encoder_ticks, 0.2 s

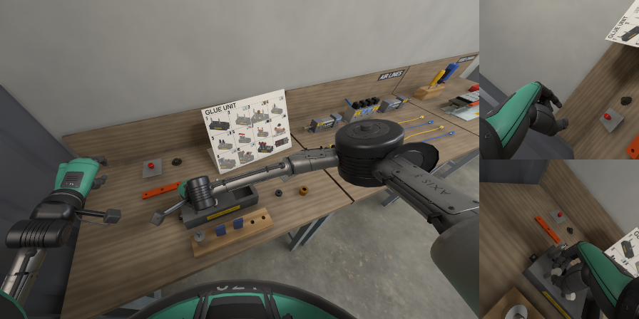R joints 76 8 -110 97 33 -58 77, 370 145 127, 0 -1 -100, 82 57 0, 9, tips 15 33 124, 24 57 125, 6 57 125, -11 43 56, -22 42 51. L joints -33 20 22 132 7 -24 7, 417 386 258, 65 27 -71, -75 7 -66, 13, tips 15 -27 125, 15 -67 125, 6 -43 74, -10 -40 66, -21 -39 60. Torso joints 418. Base. Head -2 47. Camera 82 -2 657, 68 -2 -74, -3 -100 0
2907,2136,796,3156,2426,1391,2927,9,15,33,124,24,57,125,6,57,125,-11,43,56,-22,42,51,1668,2275,2295,3552,2133,1776,2125,13,15,-27,125,15,-67,125,6,-43,74,-10,-40,66,-21,-39,60,418,0,0,2048,2027,2584

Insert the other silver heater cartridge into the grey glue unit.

2903,2135,795,3151,2421,1394,2928,0,17,50,119,22,47,122,6,49,122,-11,43,56,-21,41,52,1668,2275,2295,3552,2133,1776,2125,14,15,-27,125,15,-67,125,6,-43,74,-10,-40,66,-21,-39,60,418,0,0,2048,2027,2584
